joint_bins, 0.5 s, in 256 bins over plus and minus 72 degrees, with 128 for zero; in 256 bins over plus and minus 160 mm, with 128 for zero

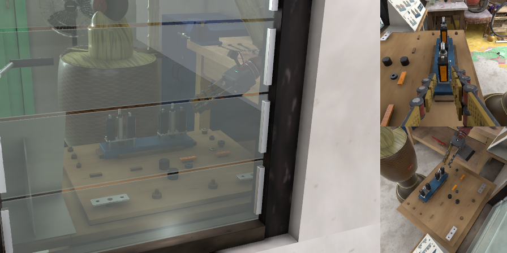R joints -39 33 37 80 -42 82 -22, 485 133 132, -3 -87 -49, -100 3 0, 28. Torso joints 257. Base. Camera 1772 -566 596, -83 43 -34, 45 89 2

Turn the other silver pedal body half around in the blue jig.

139 105 131 144 139 96 115 64 128 128 128 128
